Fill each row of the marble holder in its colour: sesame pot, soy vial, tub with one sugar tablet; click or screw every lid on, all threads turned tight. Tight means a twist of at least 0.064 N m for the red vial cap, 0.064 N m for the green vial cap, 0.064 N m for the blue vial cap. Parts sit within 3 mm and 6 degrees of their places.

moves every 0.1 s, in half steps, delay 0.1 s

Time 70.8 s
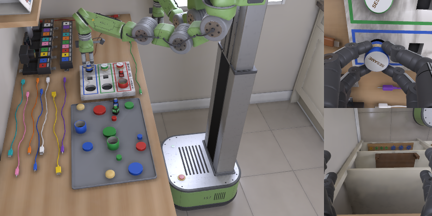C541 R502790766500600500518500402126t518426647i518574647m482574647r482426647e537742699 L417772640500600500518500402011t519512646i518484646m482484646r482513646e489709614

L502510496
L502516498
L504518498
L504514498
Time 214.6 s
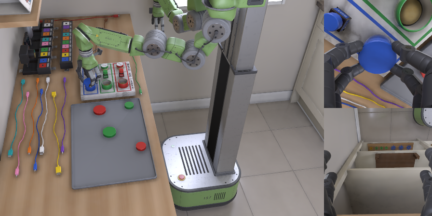C541 R502790766500600500518500402126t518426647i518574647m482574647r482426647e536744699 L423771605500600500576500434037t519525646i518473646m482472646r482526646e500713596

L502506498498500500500i502536484m502535485r502465484
L504510498i502536484m502535485r502465484
L504514498t498476490i502536484m502535485r502465484
Li502536484m502535485r502465484
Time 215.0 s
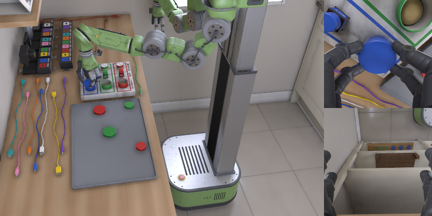C541 R502790766500600500518500402126t518426647i518574647m482574647r482426647e536744699 L423773605500600499576499435037t519525646i518473646m482472646r482526646e500714596

L502502498i502536484m502535485r502465484
Li502536484m502535485r502466484
Lt499476491i502536485m502535486r502466485
Li502536485m502535486r502466485
Li502536484m502535486r502466485
Li502536484m502535486r502466485
L504500496i502536484m502535485r502466484
Li502536484m502535485r502466484
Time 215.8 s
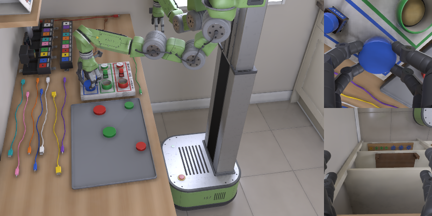C541 R502790766500600500518500402126t518426647i518574647m482574647r482426647e536744699 L423774605500600499576499434037t519525646i518473646m482472646r482526646e500715596

Li502536484m502535486r502466485
Li502536484m502535486r502466485
Li502536484m502535486r502466485
L502502498i502536484m502535486r502466485
L502508498i502536484m502535486r502466485
